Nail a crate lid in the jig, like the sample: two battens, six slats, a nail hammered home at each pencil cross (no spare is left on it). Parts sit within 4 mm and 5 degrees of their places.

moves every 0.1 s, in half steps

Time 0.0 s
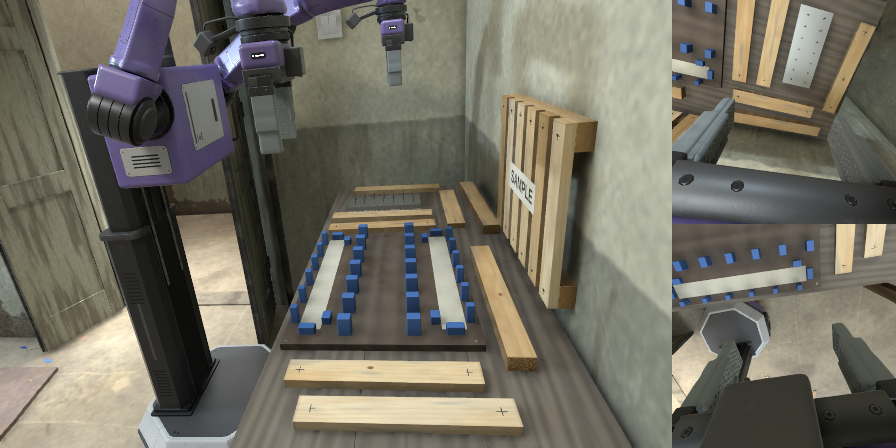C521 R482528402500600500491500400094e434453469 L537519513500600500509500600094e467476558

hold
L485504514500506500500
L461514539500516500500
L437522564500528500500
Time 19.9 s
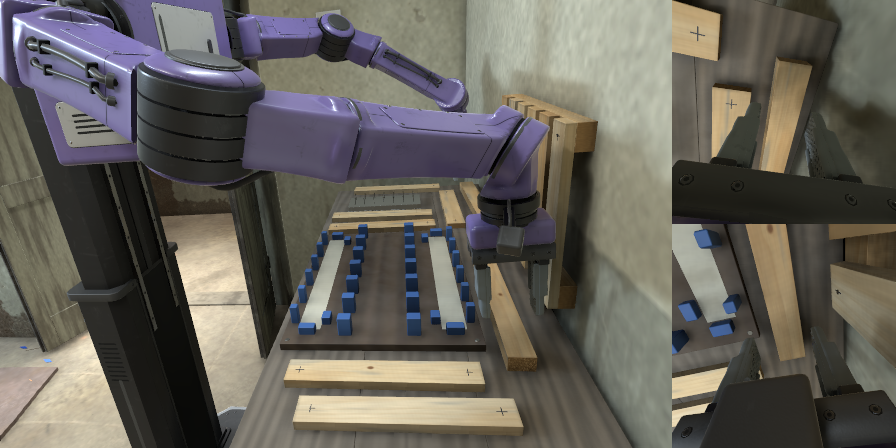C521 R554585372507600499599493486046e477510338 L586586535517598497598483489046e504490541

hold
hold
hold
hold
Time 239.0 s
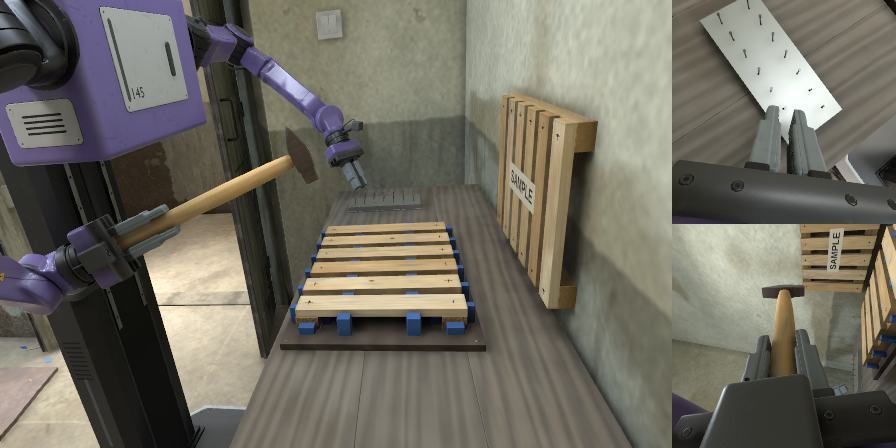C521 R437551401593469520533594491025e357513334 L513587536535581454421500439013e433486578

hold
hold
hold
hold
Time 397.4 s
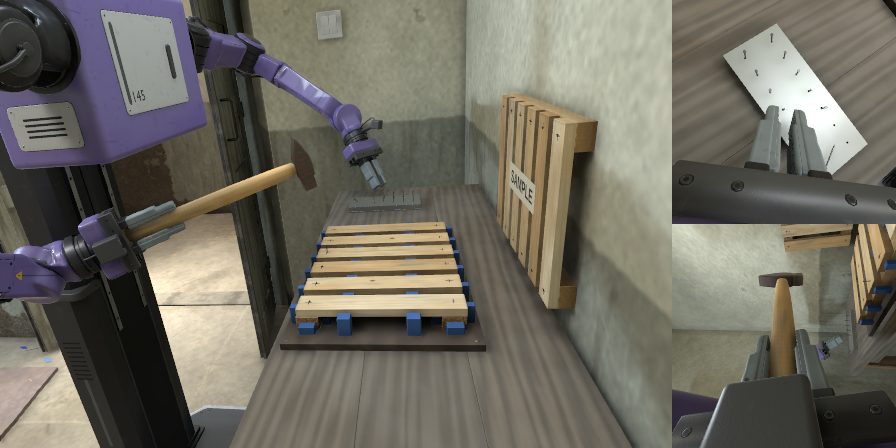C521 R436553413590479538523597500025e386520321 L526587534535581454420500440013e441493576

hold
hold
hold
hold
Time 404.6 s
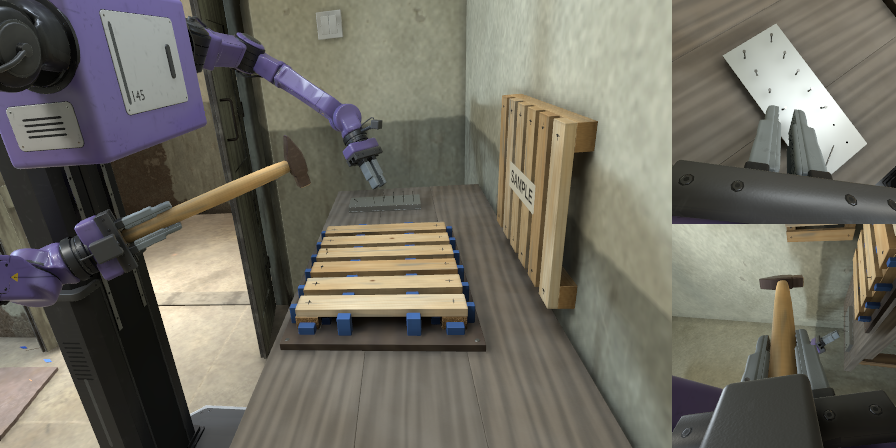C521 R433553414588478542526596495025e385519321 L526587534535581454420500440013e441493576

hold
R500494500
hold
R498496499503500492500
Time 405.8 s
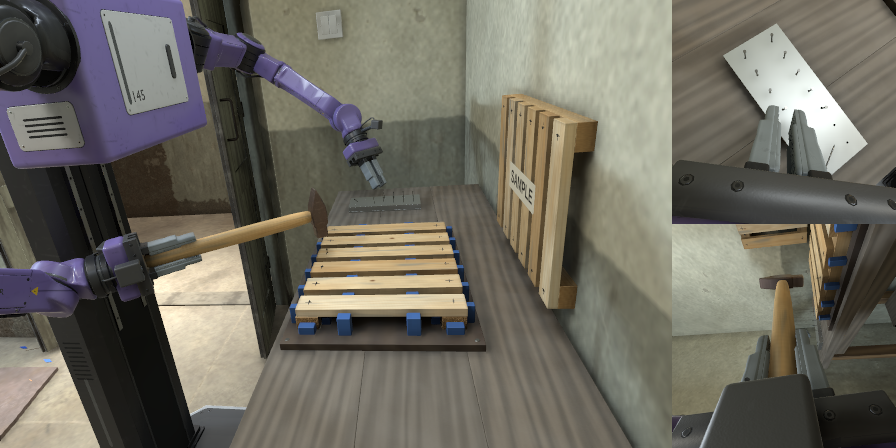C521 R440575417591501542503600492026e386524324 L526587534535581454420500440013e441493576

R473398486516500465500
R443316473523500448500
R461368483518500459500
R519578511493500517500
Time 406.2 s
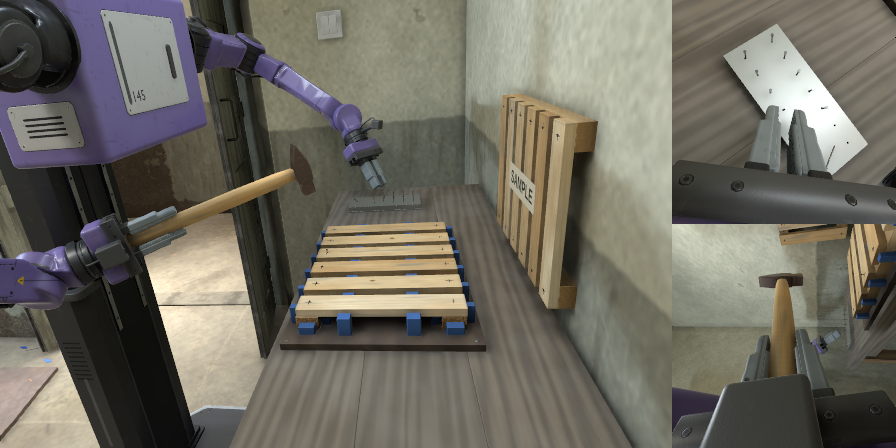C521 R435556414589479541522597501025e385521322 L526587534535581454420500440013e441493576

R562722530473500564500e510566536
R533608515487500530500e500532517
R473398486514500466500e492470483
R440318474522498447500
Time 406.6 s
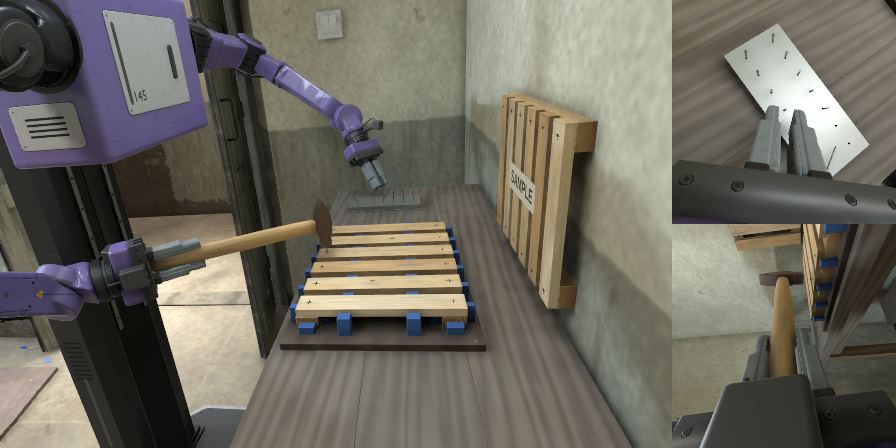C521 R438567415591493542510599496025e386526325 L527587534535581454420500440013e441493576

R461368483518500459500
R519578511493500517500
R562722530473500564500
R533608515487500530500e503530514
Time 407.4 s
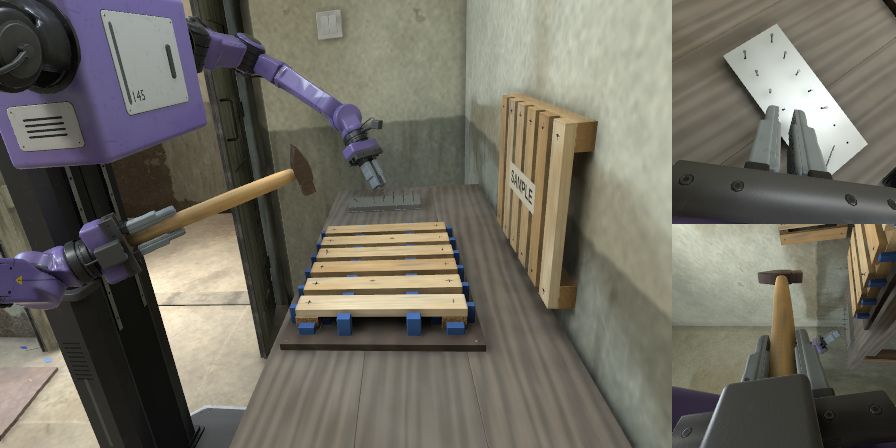C521 R434555414589478541524597501025e385520322 L526587534536581454420500440013e441493576

R494474498505500489500
hold
hold
hold
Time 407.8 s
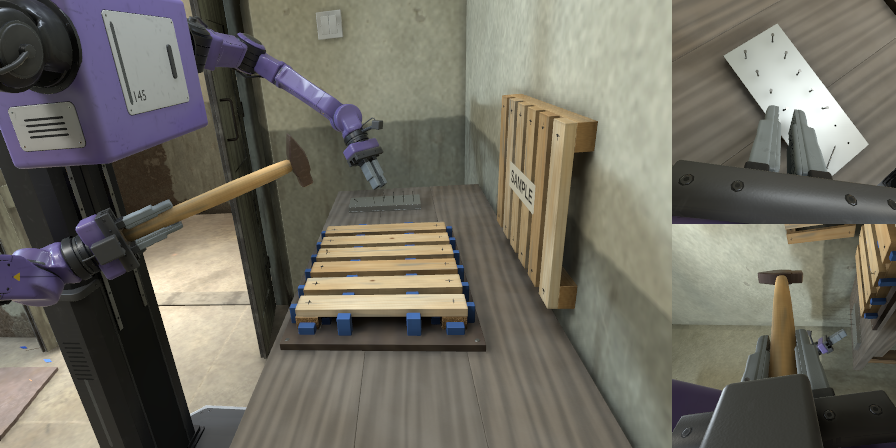C521 R434553414588477541525597502025e385519321 L527587534535581454420500440013e441493576

hold
hold
R502500504496498492500
R502500508490498490500
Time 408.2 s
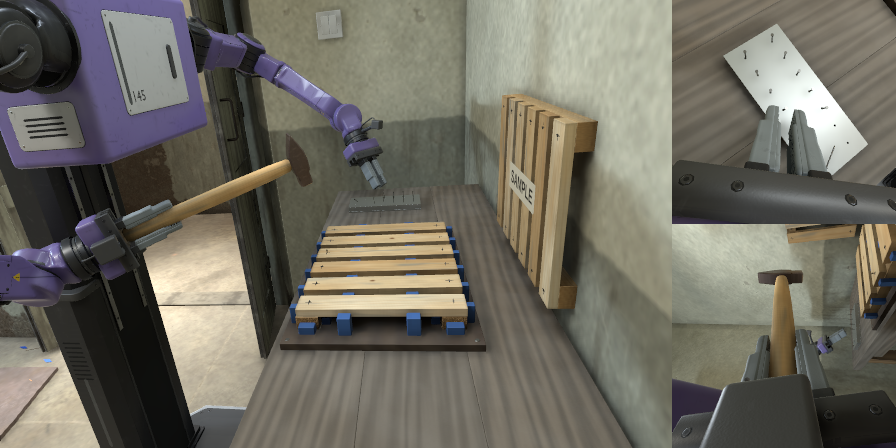C521 R434553414588477542525597501025e385519321 L527587534535581454420500440013e441493576

R502500508
R506522509491500499500
R542648524480500540500
R567746533470500569500e508578544
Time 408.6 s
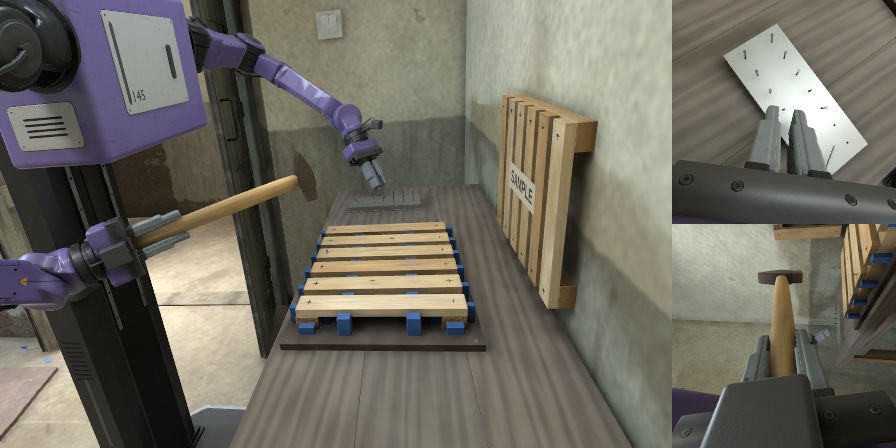C521 R437564416589488543516598492025e386521322 L526587534535581454420500440013e441493576

R531614514489500531500
R473398486515500464500
R443318473523500448500
R464368482517500461500
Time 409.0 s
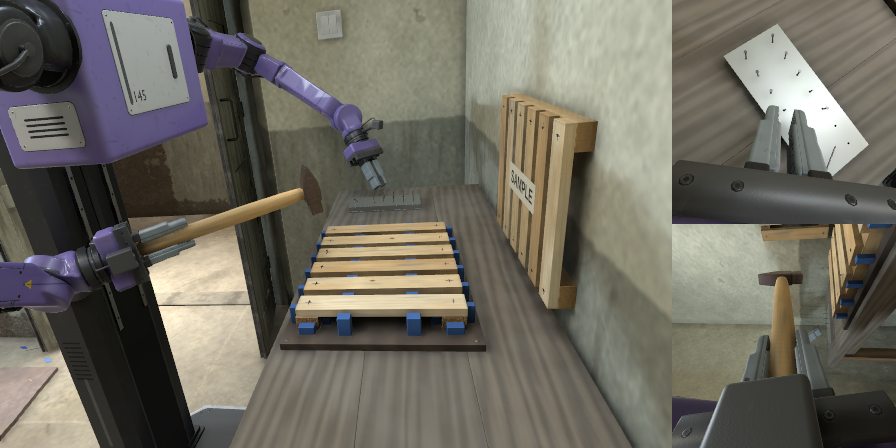C521 R436559415589483543522597494025e386522323 L527587534535581454420500440013e441493576

R519578511492500519500e500526514
R560722529473500564500e506568541
R531606514487500530500e499532519
R473396486515500464500e496470481
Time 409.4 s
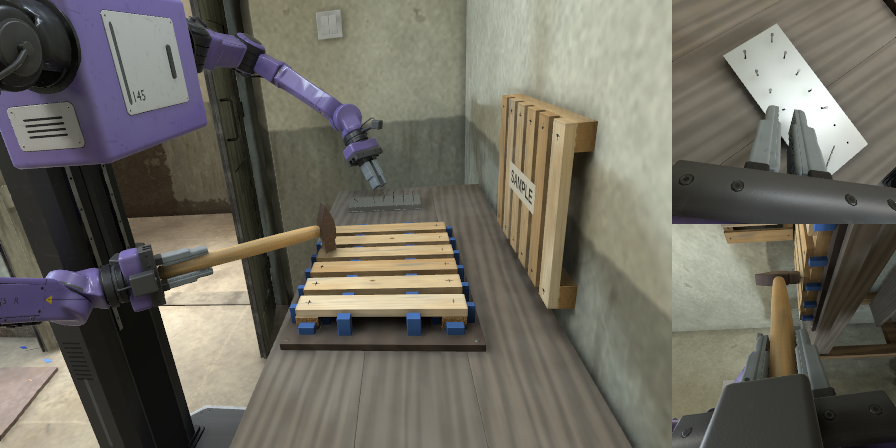C521 R441576418590498544508599488025e386528326 L527587534535581454420500440013e441493576

R443316473523500448500e490436462
R454342478e493450471
Re497484491
hold
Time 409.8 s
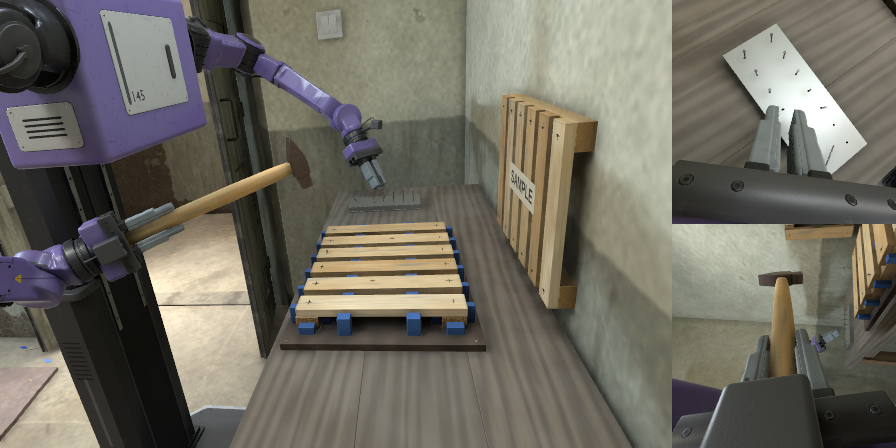C521 R434554415588478543526596497025e385520322 L526587534535581454420500440013e441493576

hold
hold
hold
hold
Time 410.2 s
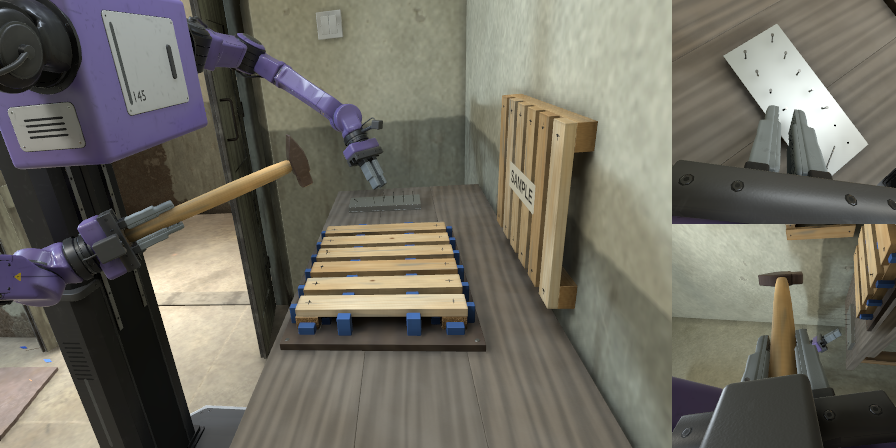C521 R434554415588478543526596497025e385519321 L526587534535581454420500440013e441493576

R500496500502500494500
hold
R502498501505500493500
R509522504505500503500
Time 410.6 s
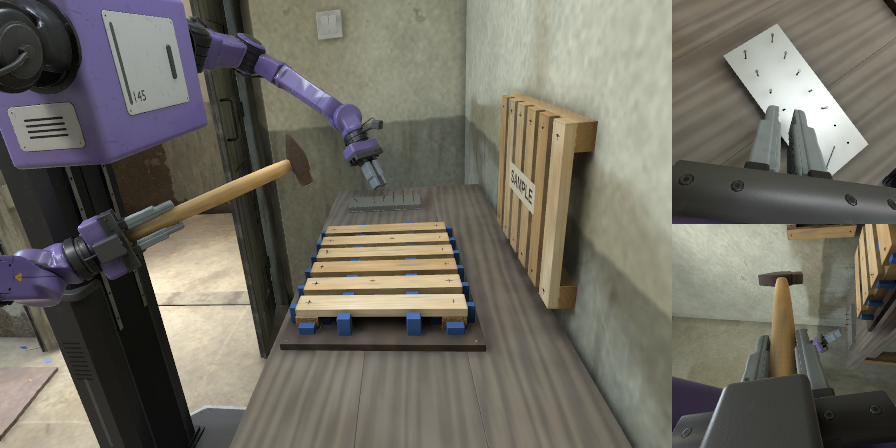C521 R434554415588477542527596497025e385520321 L527587534535581454420500440013e441493576

R543648519489500541500
R568744532475500572500
R531614514489500531500e504536519
R473398486514500466500e495470482
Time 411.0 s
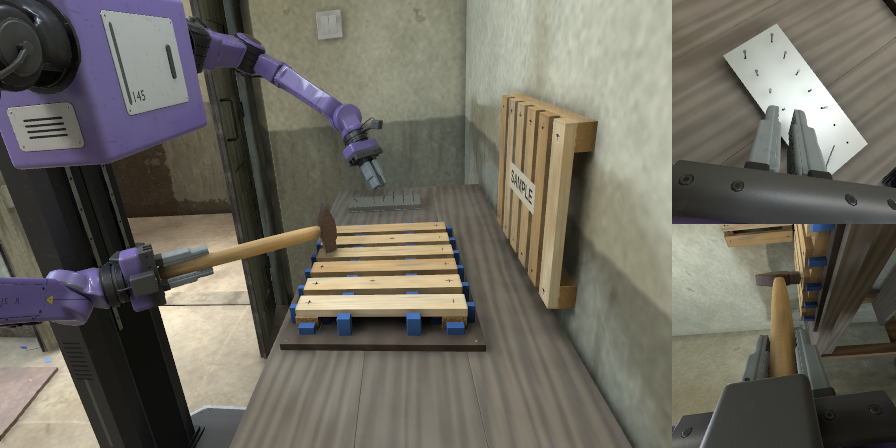C521 R441576418590498543506599491025e387528326 L526587534535581454420500440013e441493576

R443318473522500447500e488436460
R464368482517500461500
R519578511493500517500
R559722531473500564500e508570542
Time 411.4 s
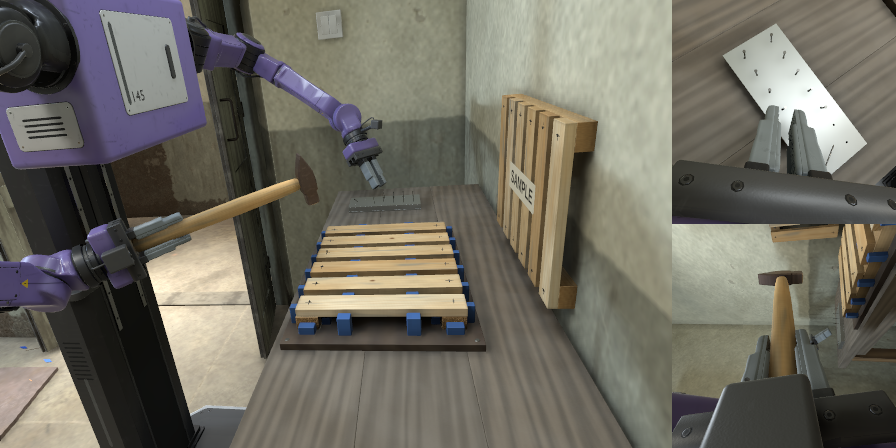C521 R437565416590488543515599495025e385522323 L526587534536581454420500440013e441493576

R531608514488500528500
R474396485515500464500
R443316473523500448500
R462368481517500461500
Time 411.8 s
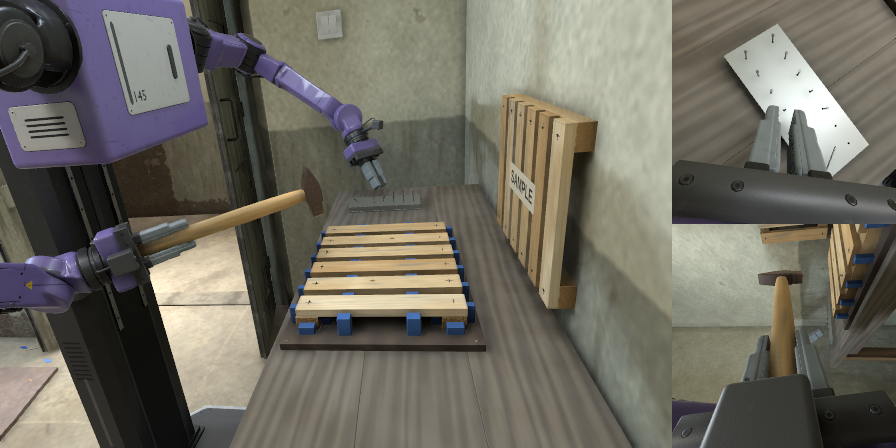C521 R436559415589483542521598497025e385522323 L527587534535581454420500440013e441493576

R519578511492500519500e499526516
R560722529473500564500e505568542
R531606514488502528500
R473396486515502464500
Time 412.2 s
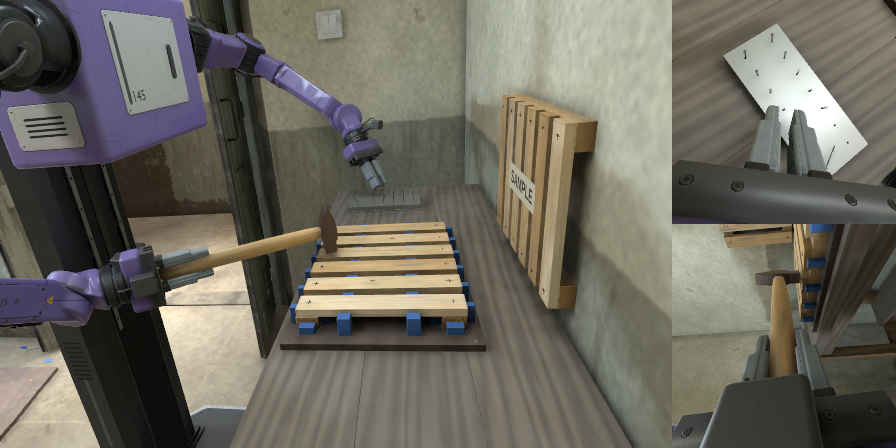C521 R441577418590498543507599491025e386528327 L527587534535581454420500440013e441493576

R443316473523500448500
R464368482517500461500
R520578509493500517500e500526514
R562722530473500564500e506568541
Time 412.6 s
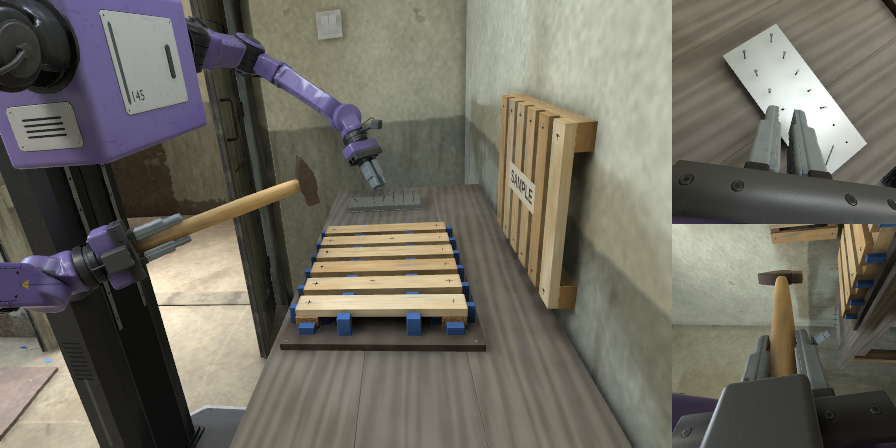C521 R437565416590488542515599495025e385522323 L526587534536581454420500440013e441493576

R533606515487500530500e499532519
R473394486514500466500e495470482
R443314473523498448500
R454342478
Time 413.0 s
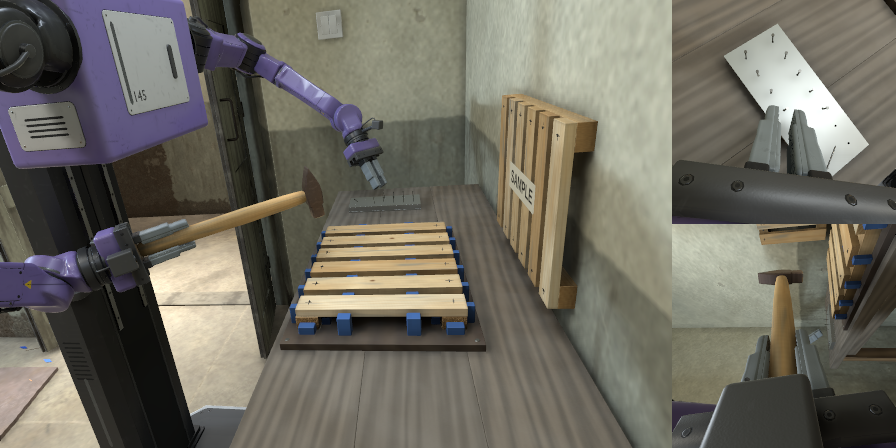C521 R436559415589483542520598497025e385522323 L527587534535581454420500440013e441493576

R477428491512500472500
R494474498
hold
hold
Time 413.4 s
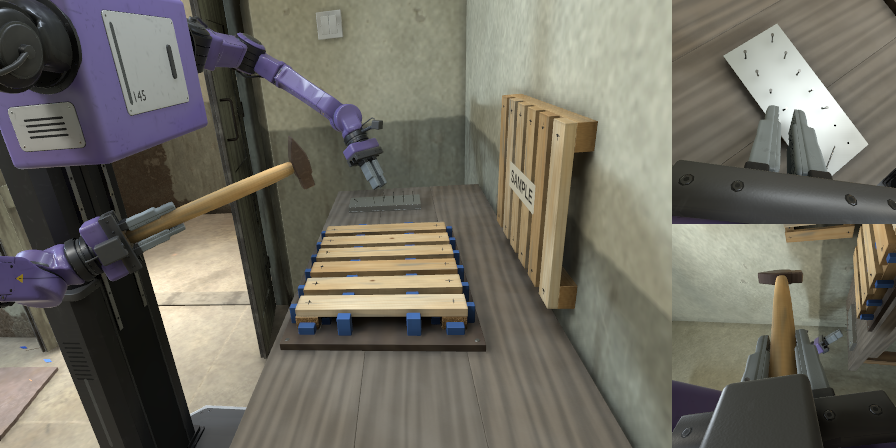C521 R435554414588477542525597499025e385520322 L527587534535581454420500440013e441493576

hold
hold
hold
R501498503500498493500
R506524509496498499500
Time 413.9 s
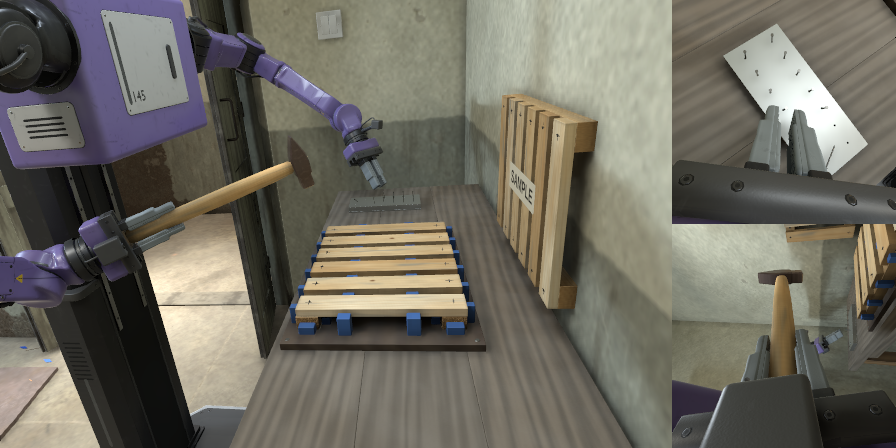C521 R435554414588477542526597499025e385520322 L526587534535581454420500440013e441493576

R539650524480498537500
R564746534470500569500e510578546
R531614514487500530500e499534519
R473398486514500466500
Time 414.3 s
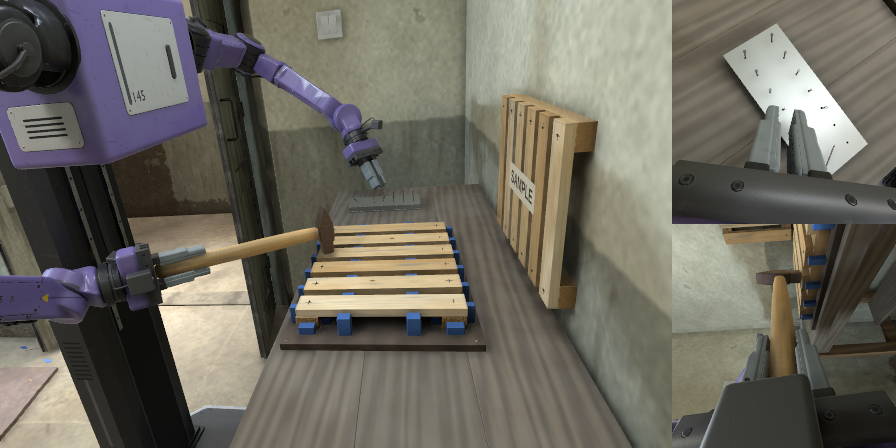C521 R442578418590499543506599489026e386529327 L526587534535581454420500440013e441493576

R443318473523498448500
R464368482517500461500
R519578511492500519500
R562722530473500564500e508568542
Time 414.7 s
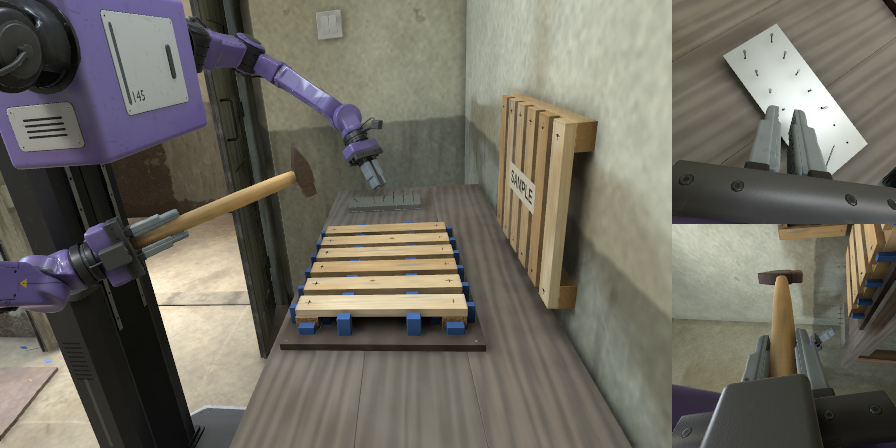C521 R436560416589483543521598495025e385522323 L526587534536581454420500440013e441493576

R531608514487500530500
R474396485515500464500
R443316473523500448500
R464366482518500459500
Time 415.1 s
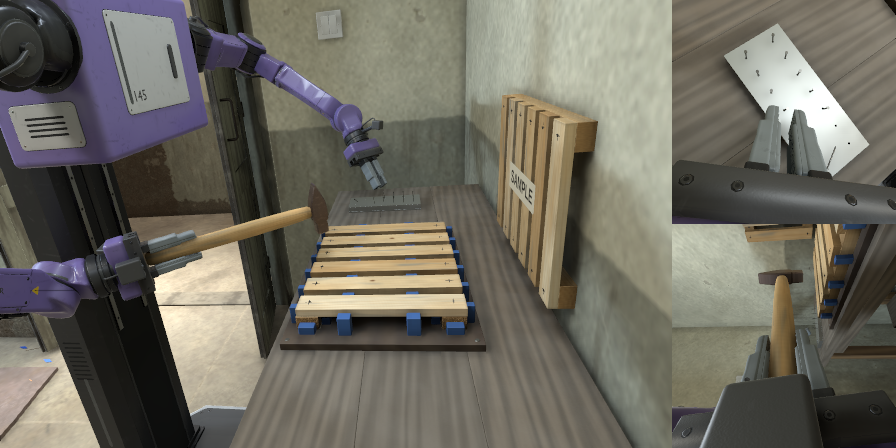C521 R437563416589488543517598493025e385522323 L527587534535581454420500440013e441493576

R519578511493502517500e499530516
R559722531473500564500e503568541
R531608514489500531500
R471394485515500464500
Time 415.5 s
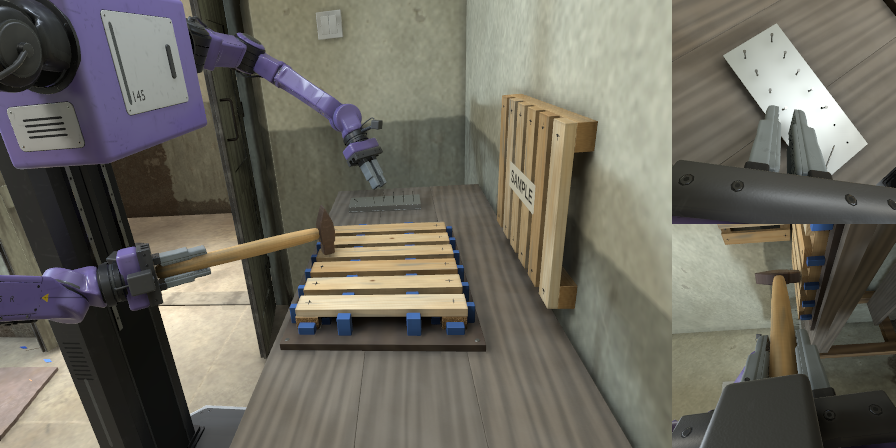C521 R442578418590500543506599489026e385529327 L526587534535581454420500440013e441493576

R441314472522500447500
R459366482515500464500
R519576511491500523500e500520510
R563718528474500567500e506566541
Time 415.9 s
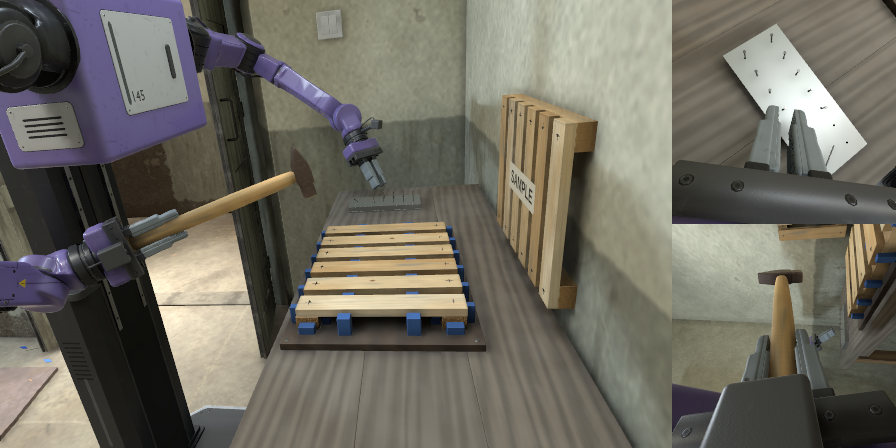C521 R435560415589483543521598495025e385522323 L526587534536581454420500440013e441493576

R534606514489500531500
R473396486515500467500
R440314474522500447500
R453342480521500451500
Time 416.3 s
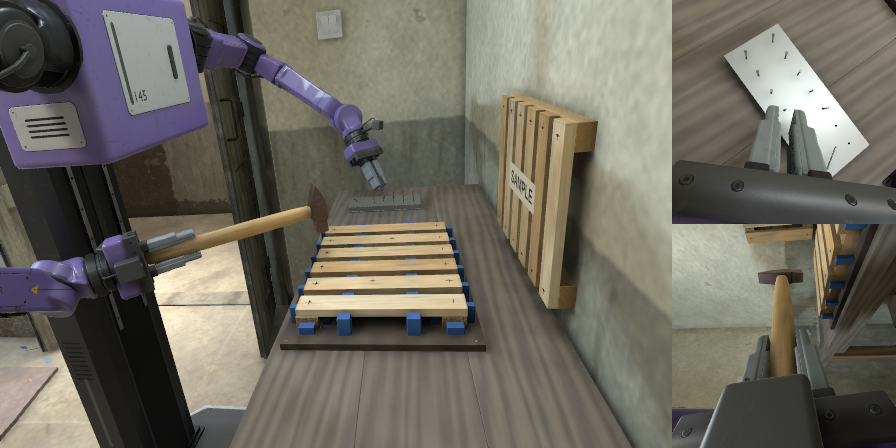C521 R437563416589488543517598494025e385522323 L527587534535581454420500440013e441493576

hold
hold
R500490500
hold
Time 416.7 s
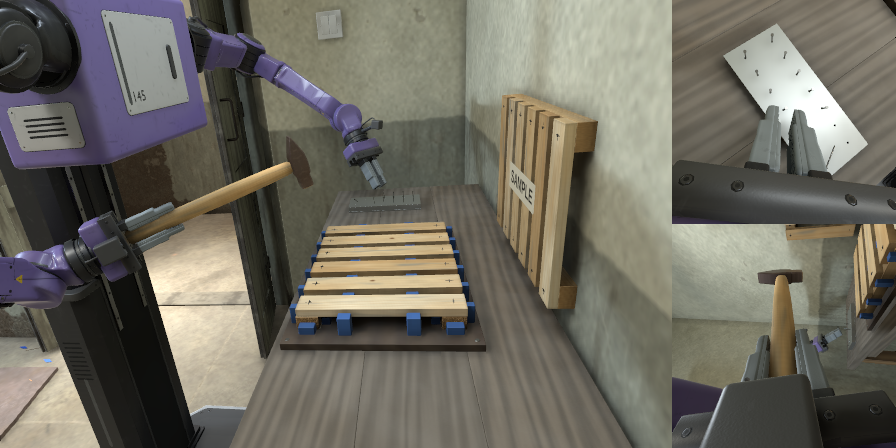C521 R434554415588477542526596498025e385520322 L527587534535581454420500440013e441493576

hold
hold
R500496500502500494500
L501504498502500501500
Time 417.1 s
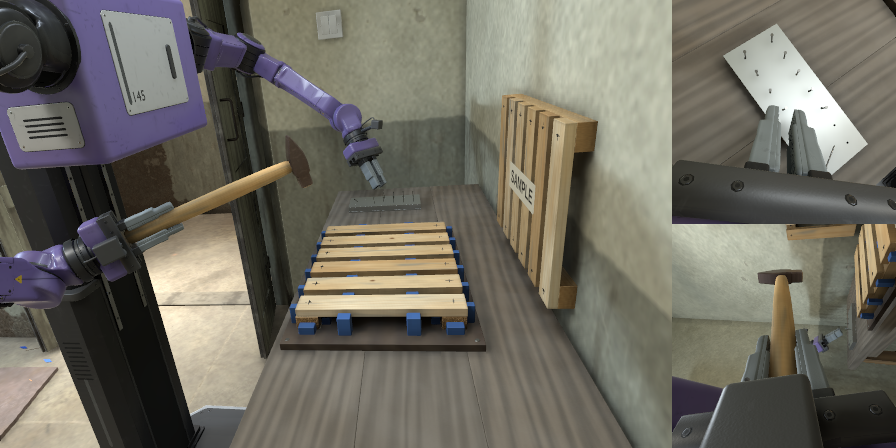C521 R434554415588477542526596498025e385520322 L526587534535581454420500440013e441493576

L503518492505500506500
L505534486509500508500
R500496500502500494500 L505538486510500507500
L504530491507500505500
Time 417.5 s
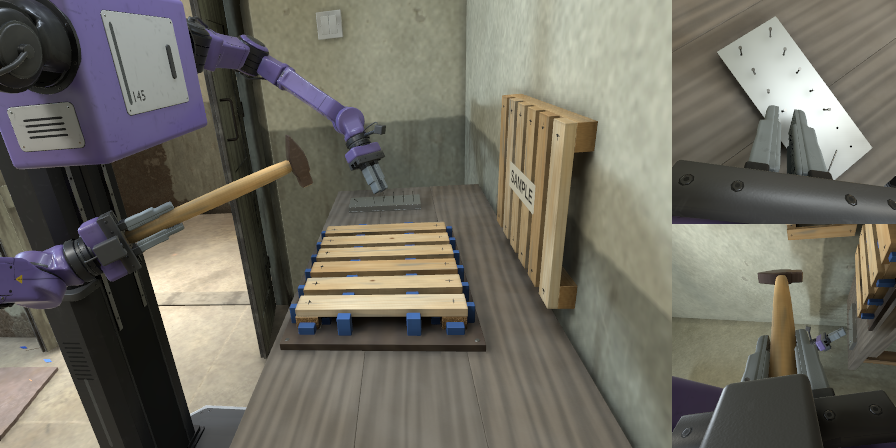C521 R434554415587476542527596498025e385520322 L527591533533584456420500440013e444495575

hold
L498508499
hold
hold
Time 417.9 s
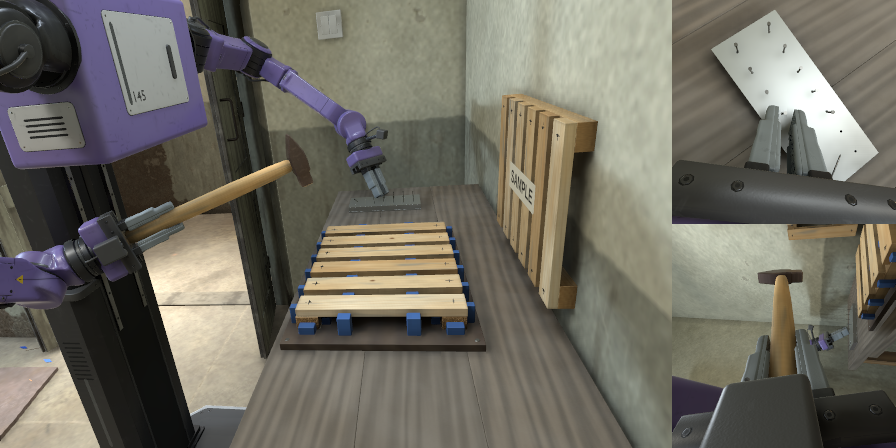C521 R434554415587476542527596498025e385520322 L527593532532585458420500440013e445496574

hold
L500500500500500500495
hold
L500500500500500500497
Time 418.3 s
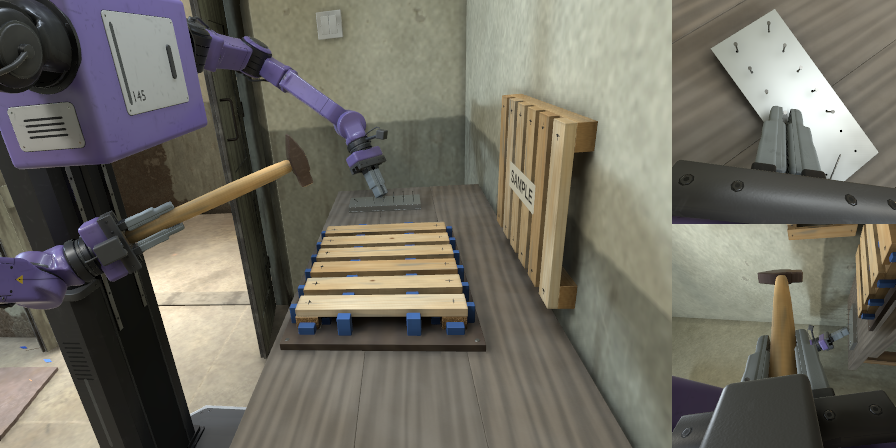C521 R434554415587476542527596498025e385520322 L527593532532585458420500440006e445496574

hold
hold
hold
L500500500500500500497
hold
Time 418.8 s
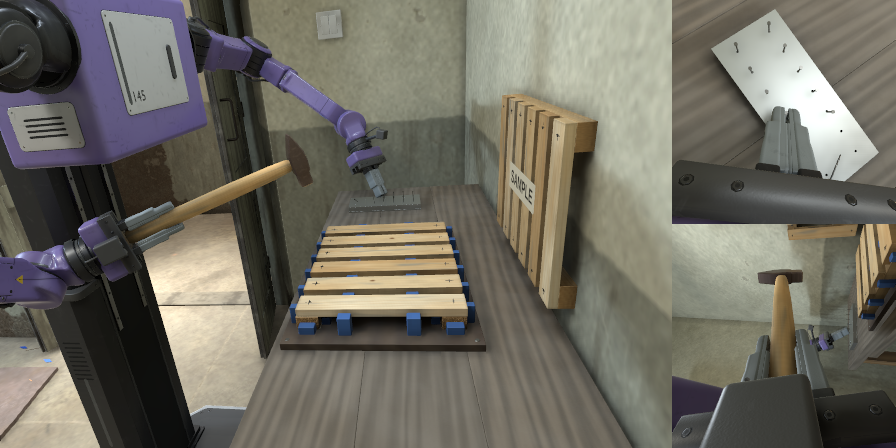C521 R434554415587476542527596498025e385520322 L527593532532585458420500440002e445496574

hold
R515502520497500505500 L500494500488500492504
R532506539491500513500 L502486501480500486500
R545508558487500523500 L501478503481500485500
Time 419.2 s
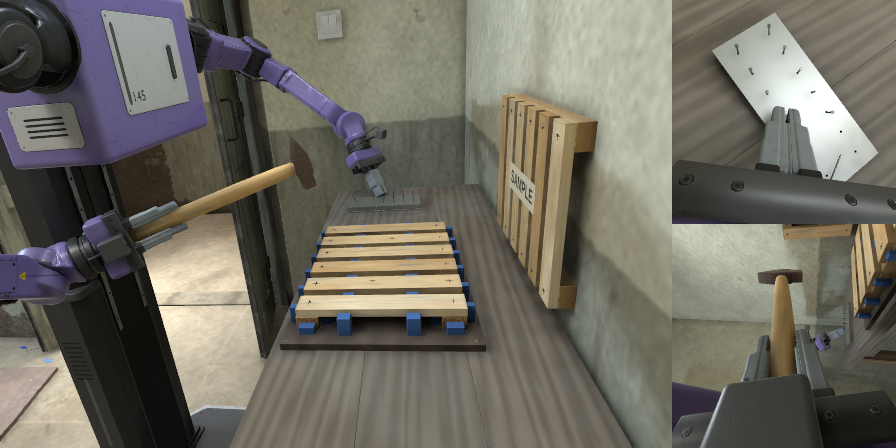C521 R436555417588481543523597496025e385521322 L527592532534582454420500440002e444495575

R548512562486500524500 L502474504486500488500
R542526555488500521500e495538525 L505480496490500490500
R534540543491500513500 L508490491487500491500
R522536527495500507500 L507500490488500492500
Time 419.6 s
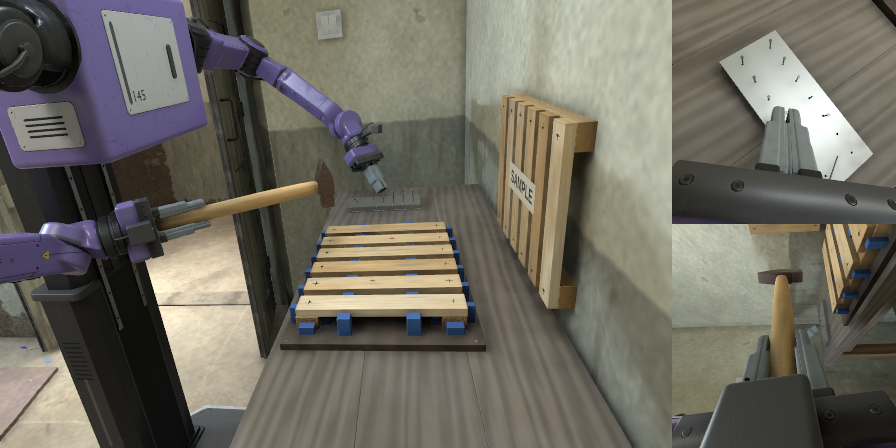C521 R443559426590498544508599488025e385526325 L528589532539576448420500440002e443494575

L505508493
L501520498
L500532500
L498530499
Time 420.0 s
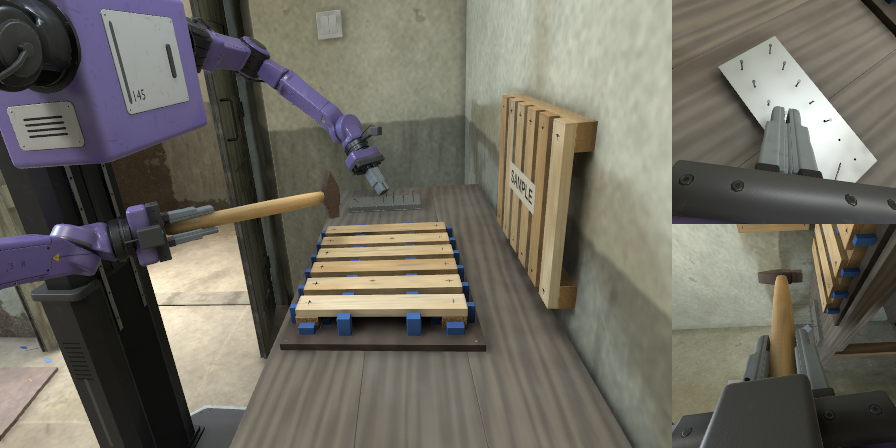C521 R444562427590501544506599487025e385528327 L529591531541573446420500440003e444496575

R500498500 L498520499502500501504
L500474500
L497434493502500501490
L485414465502502501500
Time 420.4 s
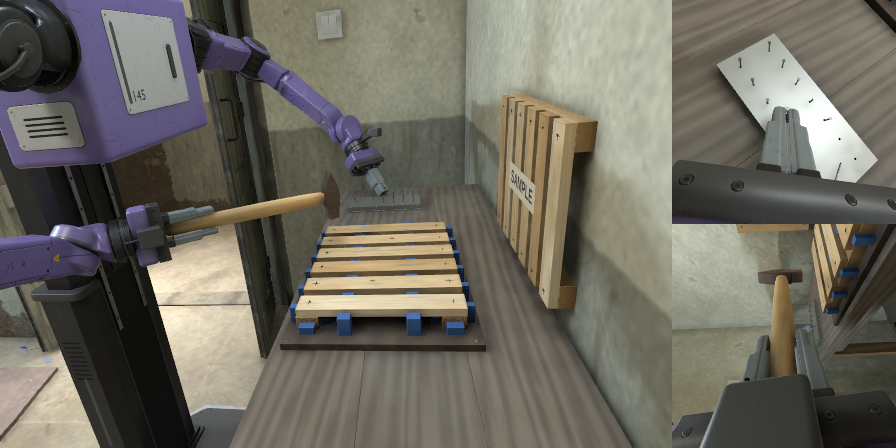C521 R445562427590501544505599487025e385528327 L529589531541574446420500440001e443495575

L464424432502506501500
L448452402502510501500
L441476385502512501500
L438492378502514501500
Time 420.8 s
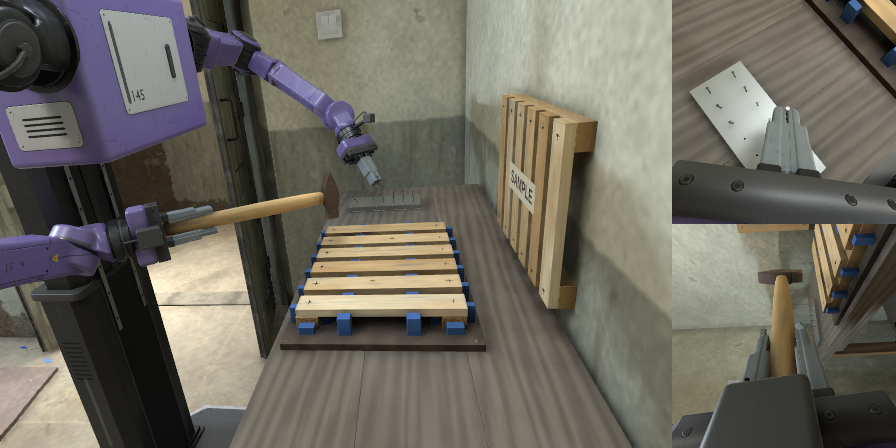C521 R444562427590501544505599487025e385528327 L522580519538575445418500443001e438491577

L438496375502514501500
L436496374502512501500
L434496373502512501500
L435496371502512501500
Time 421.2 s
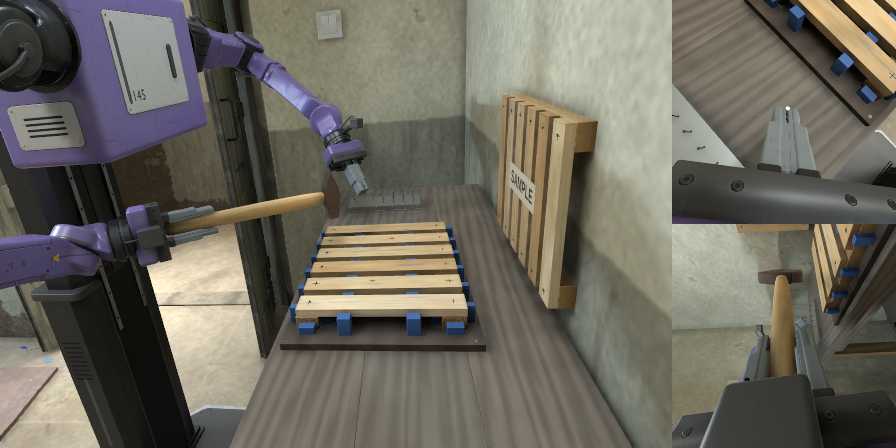C521 R444562427590501544505599487025e385528327 L512580499534576444414500449001e440492576

L437496372502512501500
L436498374502514501500e541538482
L436498374502512501500
L433498374502512501500
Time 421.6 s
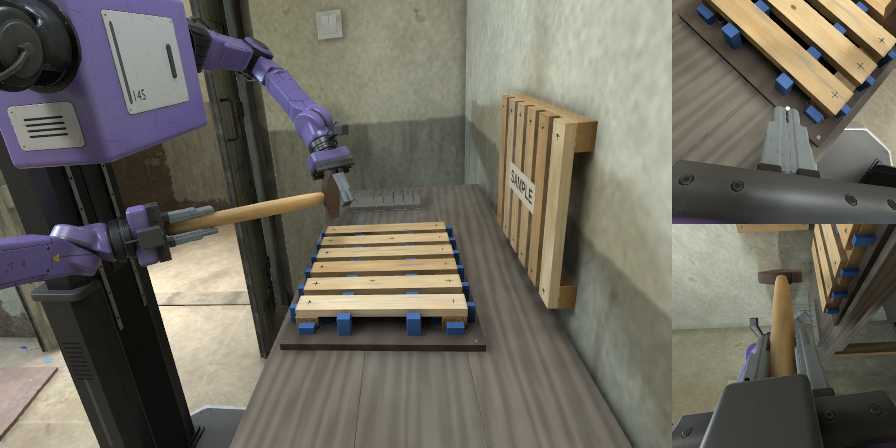C521 R444562427590501544505599487025e385528327 L502579479529577442411500455001e447497573

L438498375500512500500
L446512381500512500500
L456524390500510500500
L471526422
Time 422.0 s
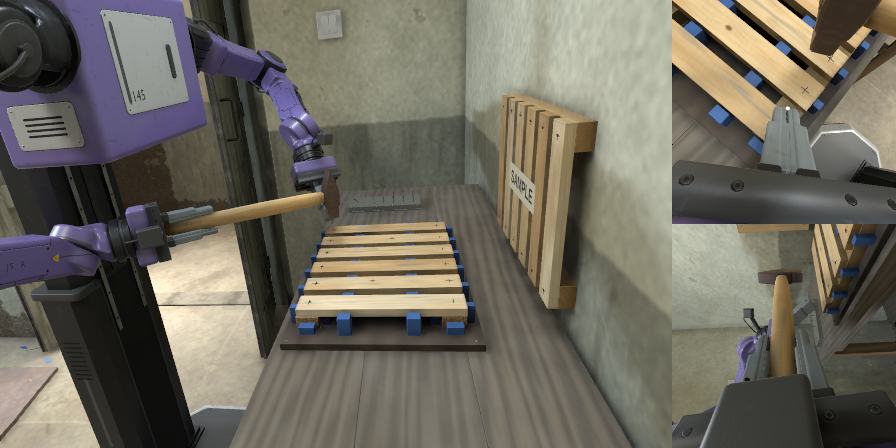C521 R444562427590501544505599487025e385528327 L493581460525577441408500461001e456507567

L484516455
hold
hold
hold
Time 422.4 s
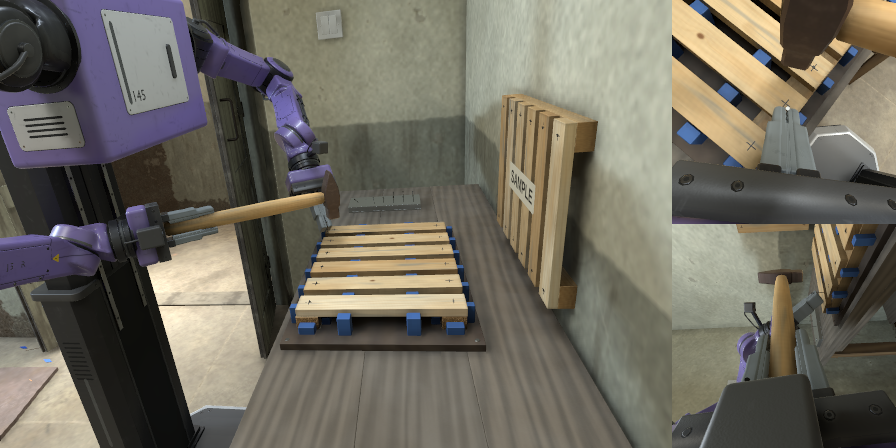C521 R444562427590501544505599487025e385528327 L491583455524577441407500462001e459511563

hold
L505504486
L510510475
L510510475
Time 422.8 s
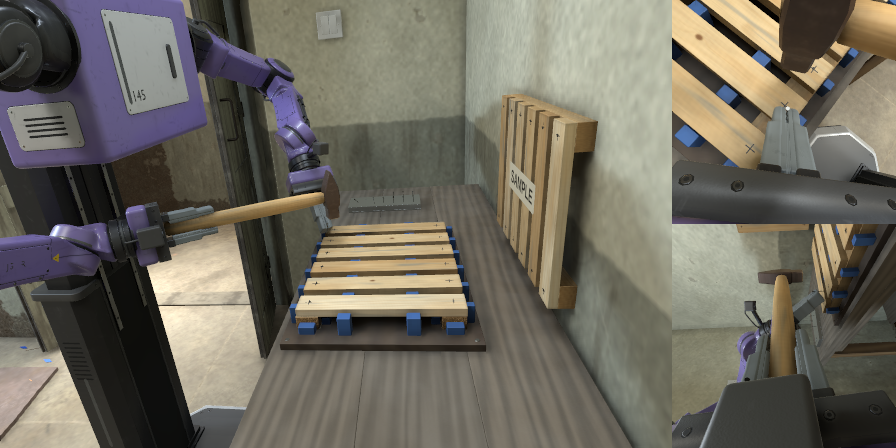C521 R444562427590501544505599487025e385528327 L491583453524577441407500462001e461512562

L506510485
L502508494
L498510499
hold
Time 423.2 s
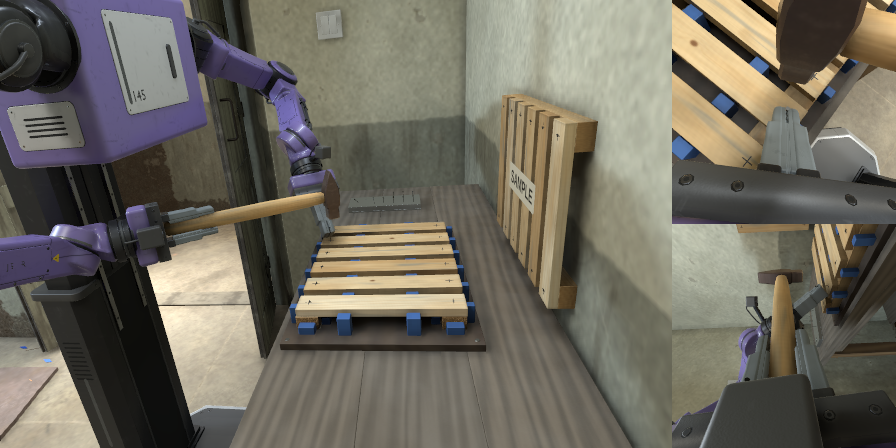C521 R444562427590501544505599487025e385528327 L492585451524577441407500462001e462513561

L500508500502500501500
hold
hold
hold
